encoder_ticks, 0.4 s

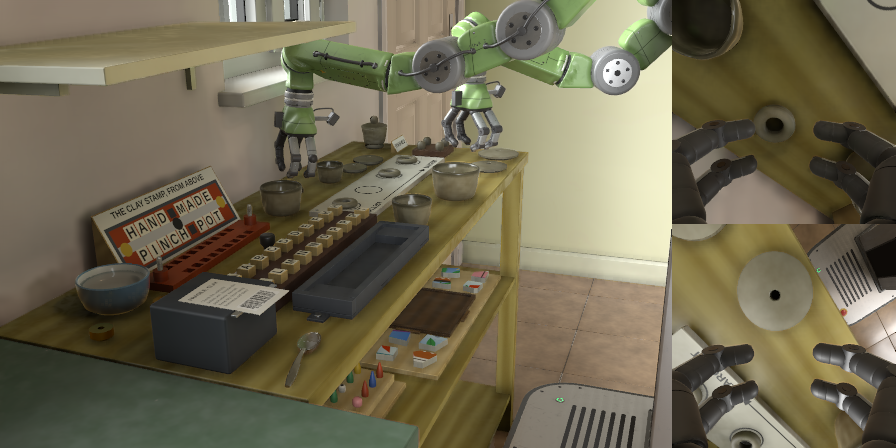R joints -18 -44 77 79 121 146 -6, 371 -103 60, 0 0 -100, -82 57 0, 48, tips 19 -32 131, 18 32 131, -18 32 131, -18 -32 131. L joints -5 42 14 43 138 115 100, 681 166 41, 9 6 -99, -69 73 -2, 48, tips 18 32 131, 18 -32 130, -18 -32 131, -18 32 131. Torso joints 686. Base. Camera -65 1593 453, 40 -86 -31, -91 -41 -3
1842,1552,2923,2945,3429,3711,1980,48,19,-32,131,18,32,131,-18,32,131,-18,-32,131,1996,2524,2204,2540,3620,3354,3181,48,18,32,131,18,-32,130,-18,-32,131,-18,32,131,686,0,0,2048

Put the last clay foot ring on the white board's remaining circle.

1855,1458,2976,2970,3452,3680,1991,49,19,-32,131,18,33,131,-18,32,131,-18,-32,130,1983,2561,2158,2515,3635,3285,3356,48,18,32,130,18,-32,130,-18,-32,130,-18,32,131,685,0,0,2048
